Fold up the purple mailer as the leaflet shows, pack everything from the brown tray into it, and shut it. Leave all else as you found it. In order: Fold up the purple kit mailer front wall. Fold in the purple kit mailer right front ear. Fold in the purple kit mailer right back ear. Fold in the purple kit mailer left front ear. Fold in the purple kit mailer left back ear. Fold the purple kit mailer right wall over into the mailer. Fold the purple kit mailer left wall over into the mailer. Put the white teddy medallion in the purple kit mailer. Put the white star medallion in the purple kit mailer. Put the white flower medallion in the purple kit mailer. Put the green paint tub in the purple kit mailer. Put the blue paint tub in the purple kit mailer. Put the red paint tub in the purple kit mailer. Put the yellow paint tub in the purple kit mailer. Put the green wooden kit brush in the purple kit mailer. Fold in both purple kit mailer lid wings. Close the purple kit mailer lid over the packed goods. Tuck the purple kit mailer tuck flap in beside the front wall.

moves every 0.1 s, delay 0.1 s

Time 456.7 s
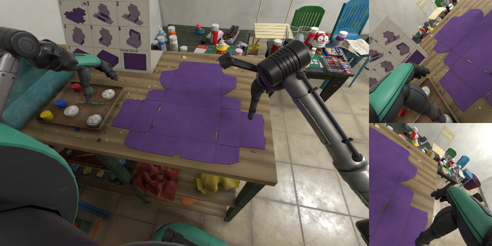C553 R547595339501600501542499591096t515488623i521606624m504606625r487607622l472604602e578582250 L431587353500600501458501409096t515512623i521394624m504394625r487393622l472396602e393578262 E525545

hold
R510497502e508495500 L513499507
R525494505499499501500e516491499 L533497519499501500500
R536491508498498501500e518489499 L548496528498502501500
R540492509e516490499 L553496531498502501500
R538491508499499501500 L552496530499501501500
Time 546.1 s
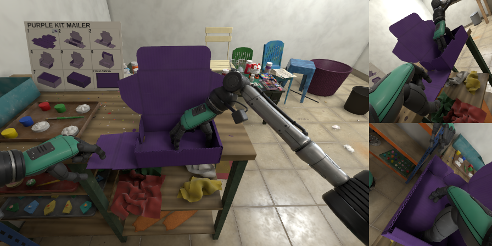C540 R507598341499600501400499492081t515498624i524595626m507594624r490540566l479539559e577573282 L443591316527591533441542431029t515484624i515422625m507456575r490460566l478461559e400594211 E498526

Lt500512502i500487502
Rm499501501 Lt500521500i500481500
Lt500523498i500479498
Rt499502500 Lt500517497i500485497
hold
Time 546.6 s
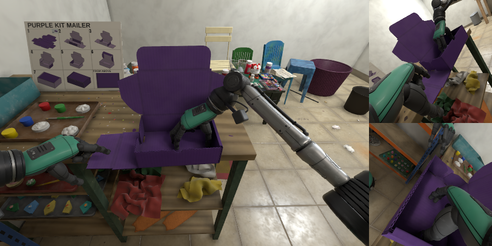C540 R507598342499600501400499492080t515499625i524595626m506594625r490540566l479539559e577573282 L443591316527591532441542431059t515504625i515403626m507456575r490460566l478461559e400594212 E498526

hold
Rm500502501
L500504502t500498501i500502501
Rt500503501 L499521504t500492502i500508502
Rt500503500 L498537507t500489501i500511501
L498535511t500487501i500512501
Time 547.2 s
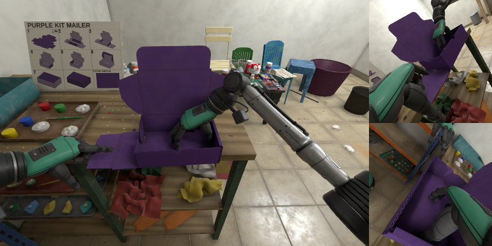C540 R507598342499600501400499492080t515499625i524595626m506594625r490540566l479539559e577573282 L443594316527591532441542431068t515510624i515398625m507456575r490460566l478461559e401595211 E498526

Rt500504500m500499500 L498523515i500511494
Rt500508501i500496500m500496500r500501498l500501498 L498511518i500512487
Rt500509501r500500497l501500497 L498505520i500511486
Rt500506501i500498500m500497500r500500497l501501497 L498502520t500500497i500499504
Rt500505501r500500497l501501498 L498498519500500500500t500496493i500493511
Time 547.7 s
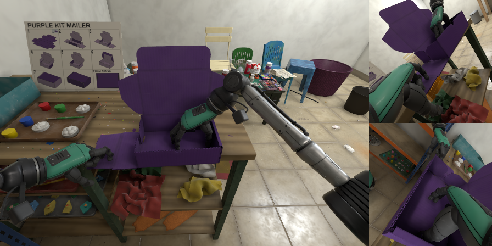C540 R507598342499600501400499492079t515499624i524592626m506594625r490540564l479539557e577573282 L442604323527591532441542431044t515496625i515418614m507456575r490460566l478461559e403596214 E498526

Rt500504501i500501500m500498501 L498494513t500490486
Rt500503501r500501499 L500489507t501489484
Ri500502500m500499501r500500501l500500501 L503478504t501489497i501508496m500500499r500500499
Rt500503500 L506468502t501490506i502523490m500500497r500500497l501500498
Rt500505500m500499500 L511462502t501483504i503531485
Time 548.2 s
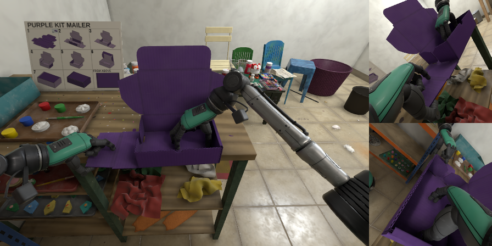C540 R507598341499600501400499492079t515499625i524592626m506594625r490541562l479540556e577573282 L441599328528591532441542431033t516483611i515414624m507456574r490460566l478461559e401595221 E498526

Rt500508500i500498500m500497500r500501499l500500499 L517460502t502480497i503522488m500500497r500500497l501500497e496495522
Rt500507501r500501498l500500498 L523462503t502480492i502512491m500500497r500500497e499495526
Rt500506501i500499500m500498501 L528466504t500511489i498482497m500500502r500500502l500500502
Rt500505501m500499501 L533470504t498522491i498481500m500501504r500499504l500501502
Rt500504501i500501500l500500501 L536474504t498522492i498481500l500500502
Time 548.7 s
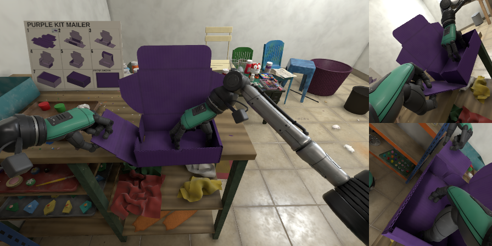C540 R507598341499600501400499492079t515499624i524592626m506594625r490541561l479540555e577573282 L451580329527591532441542431006t516470612i518441607m507456570r490460562l479461557e399592232 E498526

Rt500503501r500500501 L540481504t499514495m499500502r500500502l500500501
Rt500502500r500499502l500500502 L539487504l500500501
Rt500503500 L526493503t502505495m500499500
Rt500506500i500499500m500498500 Lt502502495
Rt500505501l501500500 L501500501
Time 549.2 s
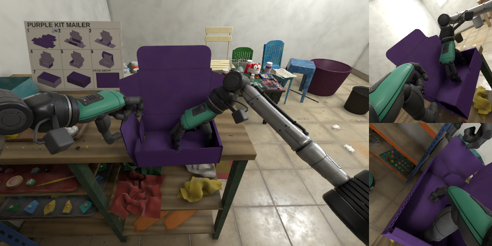C540 R507598341499600501400499492080t515499624i524593626m506594625r490541562l478540556e577573282 L468571330527591532441542431035t514490608i516422607m506457575r490460566l479461559e404590246 E498526

Rt500504501m500499501 Lt502501494
Rt500503501i500501500 L497502501t502501494
L482507500t502501494
Rt500502500r500500501l500499501 L464513499t501502494e488502475
Rt500503500 L456521498e488503468
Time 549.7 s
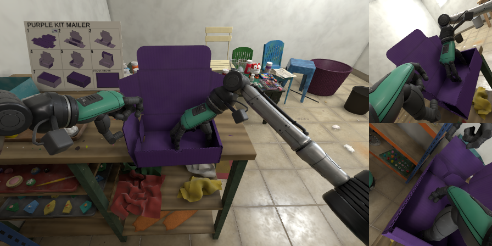C540 R507598341499600501400499492080t515499625i524593626m506594625r490540563l479540556e577573282 L468571330528590532441543432031t516485607i516422607m506456574r490460566l479461559e402590244 E498526

Rt500505500i500499500m500498500 L458526498t499501499e491503468
Rr500501499l500500499 L459521497499504500500t499501500m500501502e491500475
Rt500504501m500499501 L459508497499508500500
Rt500503501 L465499499500515500500t500501500
Rm500499501 L473494504500520500500
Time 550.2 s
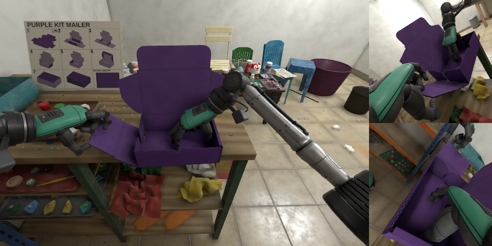C540 R507598341499600501400499492080t515499624i524593626m506594625r490541563l479539557e577573282 L444579328530590531438543435028t516483606i516422607m506457575r490460566l479461559e397590230 E498526

Rt500502500i500501500r500499501l500500501 L479493508500523499500
L483494510500525498500
L485495510501526498500
Rr500500501l501500501 L486494511501526498500
L486494511500526498500
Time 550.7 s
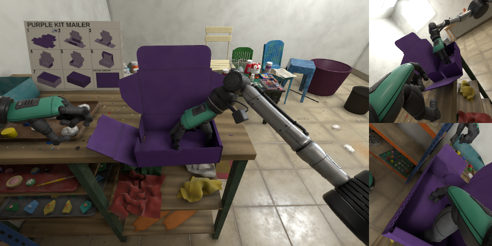C540 R507598341499600501400499492080t515498624i524594626m506594625r491540563l478539557e577573282 L433576331541589517418545465029t516483607i516422607m506457575r490460566l479461559e395583244 E498526

L486495510500524499500
L491497507500515499500
Rr499500501
Rl500500501
hold
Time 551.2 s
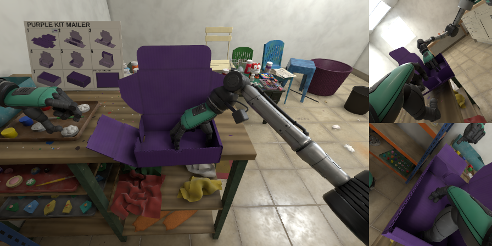C540 R507598341499600501400499492080t515498624i524594626m506594625r490540564l479539558e577573282 L428574333547588504412548493029t516483607i516422607m506457575r490460566l479461559e397574259 E498526

Li500500501
Lt500502504i500497506m500500504
Lt503509512i501488514m499495521
Lt500518516i504479516m498472543
Lt496523512i505479510m499448543
Lt498519504i505490503m500449525
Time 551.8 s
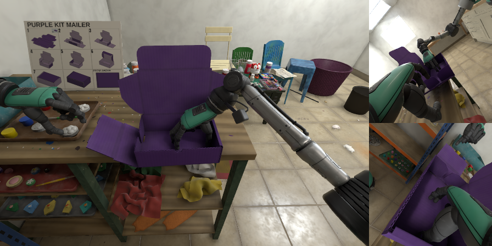C540 R507598341499600501400499492080t515498624i524594626m506594625r490540565l479539559e577573282 L428574333547588504412547493048t518493619i517408622m505451600r490460566l479461559e397574259 E498526

Li504496500m502464507
Lt500504499i503497499m502483500
hold
Lt499496501i500501500m500500499
L499506501500500499500t500488501i500505500m500508500
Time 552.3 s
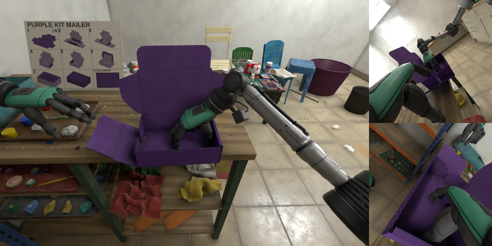C540 R507598341499600501400499492080t515498624i524594626m506594625r490540565l479539559e577573282 L428574333547588504412547493096t515512623i524397625m506394625r490460566l479461559e397574259 E498526

L498512501500501496500t500484501i500509500m500513500e496500494
L497517502500501494500t500487500i500507499m500513500e496501493
L495518502500500494500t500488500m500512500
L496519502501500494500t500487500i500506499m500512500
L497518502501500494500t500493500i500511500m500512500
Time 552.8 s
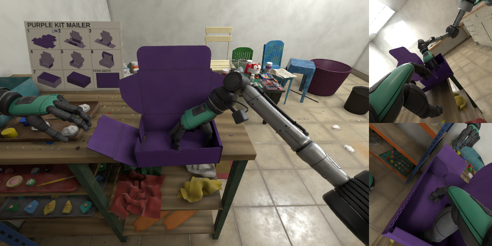C540 R507598341499600501400499492080t515498624i524594626m506594625r490540565l479539559e577573282 L427579334552585504415552494072t515495624i523408626m506408625r490460566l479461559e397575257 E498526

L504515502500500493500t500495500i500512500m500505500
L514509503500500492500i500505500m500505500
L523500503500500493500t501494500r500500499
L527489503500500496500t500501500i501500500m500501500r499500500
L528483503500500497500t500497500i500503500m500502500
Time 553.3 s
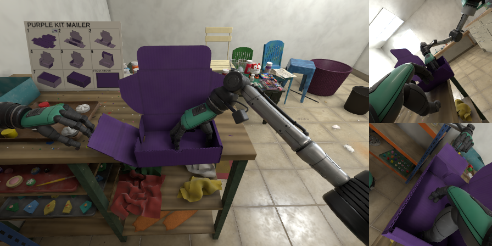C540 R507598341499600501400499492080t515498624i524594626m506594625r490540565l479539559e577573282 L430585334562578505422563494049t515485624i523420625m506421625r490460566l479461559e400580256 E498526

L530484503500500497500t501487498i500509499m500507499r500499498l500500498
L532487503500500497500t501479496i499512499m500510498r500500497l501500497
L534490504t500504500i500499500m500498500r500500501l500500501
L533494503499500501500i500495501m500494502r500500502l500500502
L532496503499500503500t499514502m500493502
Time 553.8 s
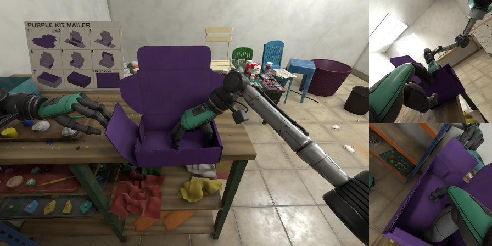C540 R507598342499600501400499492080t515498624i524594626m506594625r490540565l479539559e577573282 L447576336567574506427568495027t516470622i523428625m506427624r490460564l479461558e404583258 E498526

L529497503500500505500
L527497504500500507500
L526499503499500510500
L525501503499500512500
L523504503499500515500e499490510
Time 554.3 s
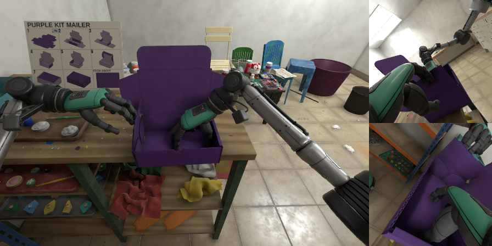C540 R507598341499600501400499492080t515498624i524594626m506594625r490540565l479539559e577573282 L461574336559580504420559494047t515484624i523423626m506421626r490460566l478461560e408583261 E498526

L521507503499500517500m501500500
L517509503499500517500i501499500
L514511502499500517500
L511512502499500517500
L510513502498500518500i500498499
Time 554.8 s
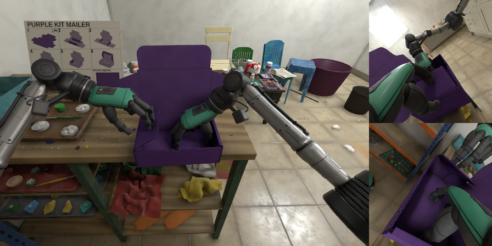C540 R507598341499600501400499492080t515498624i524594626m506594625r490540565l479539559e577573282 L470578337534594503406534494046t515484624i524424626m507422625r490460566l478461560e408577267 E498526

L507513502498500518500
L505514501499500517500i500499500m499500500
L502517501499500514500i500501500
L498520501499500510500i500501501
L496517501499500506500m500499501
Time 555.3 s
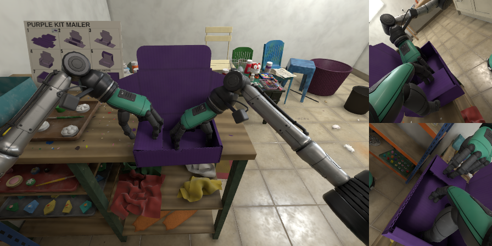C540 R507598341499600501400499492080t515498624i524594626m506594625r490540565l479539559e577573282 L472585337505600501400505493046t515484624i524422625m506423625r490460566l478461560e411572272 E498526

hold
hold
hold
L499502500t500496500i500501500
L498503500t500495500
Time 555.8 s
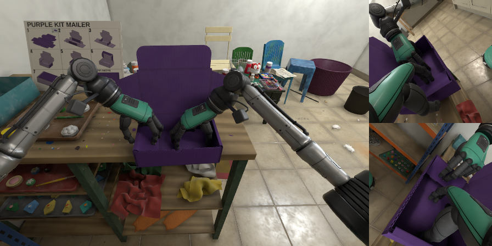C540 R507598341499600501400499492080t515498624i524594626m506594625r490540565l479539559e577573282 L471589337500600500400500493047t515484624i524423626m506421625r490460566l478461560e411573272 E498526

L497504500500500501500t500495500
L496504500500500503500t500496500
L496504500500500504500t500496500
L497504501499500504500
L497504501499500504500t500497500
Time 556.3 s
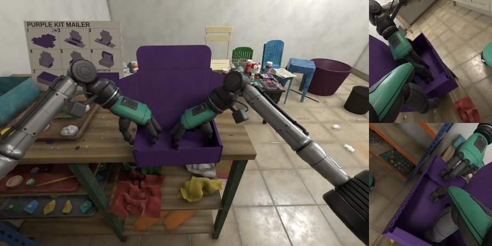C540 R507598341499600501400499492080t515498624i524594626m506594625r490540565l479539559e577573282 L469590336496600500400496493040t515477624i524422626m506421626r490460566l478461560e410572271 E498526

L497504501499500504500t500497500
L497503501500500504500t500497500
L498503501500500504500t500497500
L499503501500500503500t500497500
L499503501499500503500t500497500
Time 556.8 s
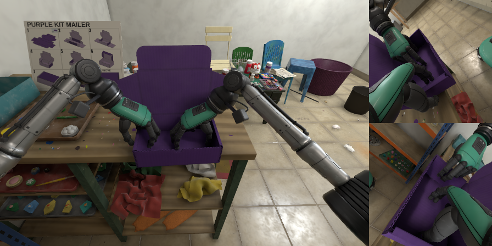C540 R507598341499600501400499492080t515498624i524594626m506594625r490540565l479539559e577573282 L468591336490600500401490493036t515473624i524422626m506421626r490460566l478461560e410571272 E498526

L499503501t500497500
Lt500497500
Lt500497500
hold
Lt500497500
hold
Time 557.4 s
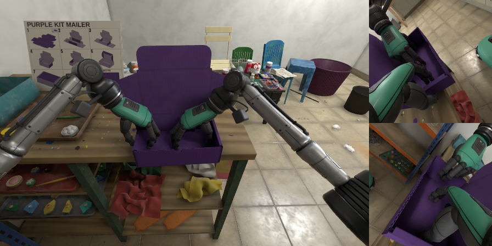C540 R507598341499600501400499492080t515498624i524594626m506594625r490540565l479539559e577573282 L468591336488599499401488493030t516467624i524422626m506421626r490460566l478461560e410571272 E498526

Lt499497500
Lt499497500
hold
Lt500497500
Lt500497500
Lt500497500
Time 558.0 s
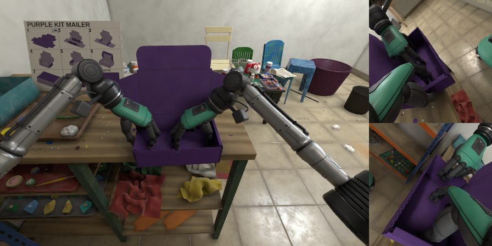C540 R507598341499600501400499492080t515498624i524594626m506594625r490540565l479539559e577573282 L468591336488599499401488493026t515463625i524422626m506422626r490460566l478461560e410571272 E498526

L500502501t501495498i500505499m500504499r500500499
Lt502482492i499512498m500511497r500500497l501500498
Lt504470484i498518496m500517495
Lt504468483i498517496m499515495r500500497l501499497
Lt504469483i499515496m499513496r500500497
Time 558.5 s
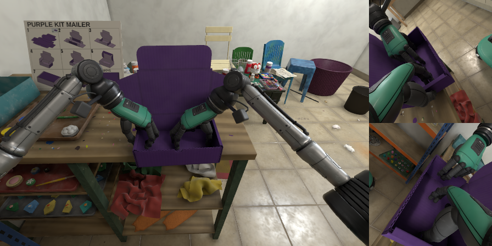C540 R507598341499600501400499492080t515498624i524594626m506594625r490540565l479539559e577573282 L467592336488599499401488493017t515459623i523428625m506427624r490459564l479461558e410571272 E498526

Ll501500498
Lr500500497l500500498
Lt505469483r500499497l500500498
Ll500500498
Lm500508497r500499497l500499498
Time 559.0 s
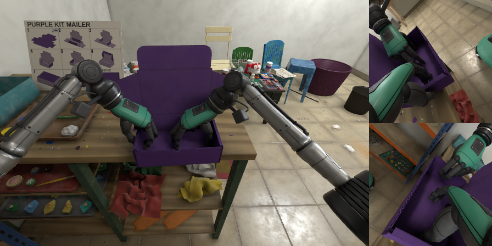C540 R507598341499600501400499492080t515498624i524594626m506593625r490540565l479539559e577573282 L467592336487599499401487493011t515458623i524432624m506432623r490458559l479460554e410571272 E498526

Ll500499498
L502500501500500499500i499510498r500499498l500499498
hold
Lr500500499l500499499
Lt504471484
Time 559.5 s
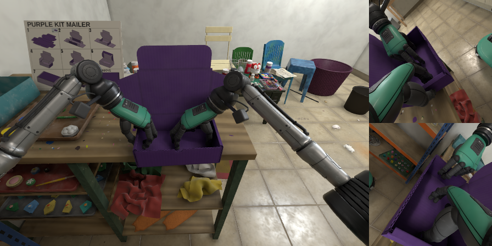C540 R507598341499600501400499492080t515498624i524594626m506593625r490540565l479539559e577573282 L467592336487599499401487493009t515457622i524433624m506433623r490456557l478459551e410571272 E498526

L502499501500500496500m500506498
L500498501500500492500
L499497501501500489500
L499496502501499487500
L499496502500499487500t504469483i498513496m500509497
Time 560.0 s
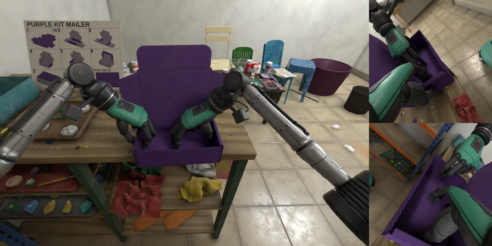C540 R507598341499600501400499492081t515498624i524594626m506593625r490540565l479539559e577573281 L466591336497600501400498493008t515456622i524433624m506433623r490456556l478458551e409573270 E498526

L499496501500499487500
L499497501500500491500t504468482
hold
Lm499508497
L501498501499499499500
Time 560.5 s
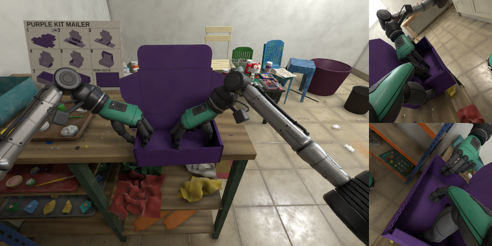C540 R507598341498600501400499492081t515498624i524594626m506593625r490540565l479539559e577573281 L466591336511599502401511494006t515456623i523434624m507434623r490456557l478458551e407576266 E498526

hold
hold
L501499501499499501500
L502500502499499505500t503469482
L503501502499500509500
L503502501498500511500
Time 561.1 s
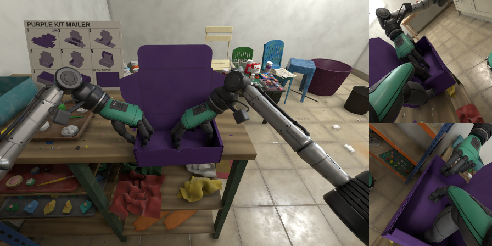C540 R507598341499600501400499492081t515497624i524594626m506593625r490540565l479539559e578573281 L466591336508600501401508493005t515455623i523435624m506435623r490457557l478458551e407575267 E498526

L504503501498500512500
L503505501498500511500
L503507501499500509500m500507498
L502509501499500506500
L502511501
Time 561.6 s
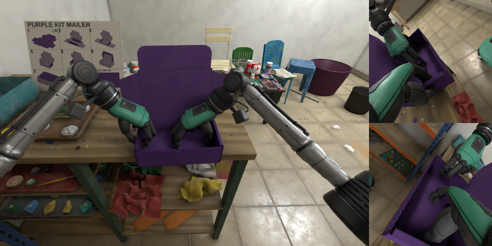C540 R507598342499600501400499492081t515497624i524594626m506593625r490540565l479539559e577573282 L467591337491600500401491493004t515455623i523435624m506435623r490457556l478458551e409572271 E498526

L501513501
L501514501t505470483m499509497
L501515501
L501517501
hold
hold
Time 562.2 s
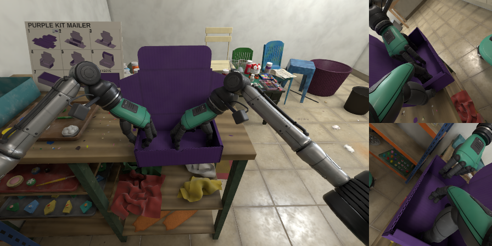C540 R507598342499600502400499492081t514497624i524594626m505593625r490540565l479539559e577573282 L467592337489599501401490493004t515456623i523436623m505437622r490457556l478458551e410572272 E498526

L501517501498500503500
L501516501497500504500
L501516501497500504500
L501516501498500504500
hold
hold
